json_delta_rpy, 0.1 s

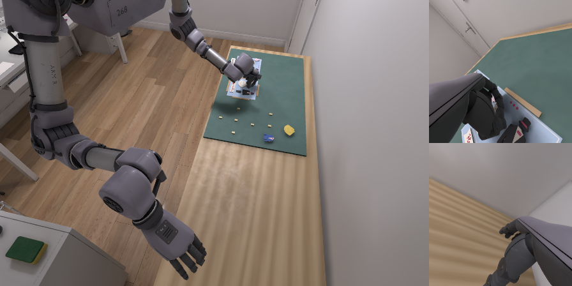R 486 -386 1039, 0 0 -100, 100 0 0, 96, tips 15 -12 123, 26 105 124, 5 106 125, -16 106 122, -40 102 103. L 267 493 841, 0 0 -100, 1 -100 0, 0, tips 15 -39 108, 21 -50 109, 5 -44 68, -12 -41 60, -27 -39 54. Base. Camera 627 -488 1654, -31 53 -79, 84 53 3

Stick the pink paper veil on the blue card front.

{"left": {"position": {"x": 7.5, "y": -10.0, "z": 0.4}}}
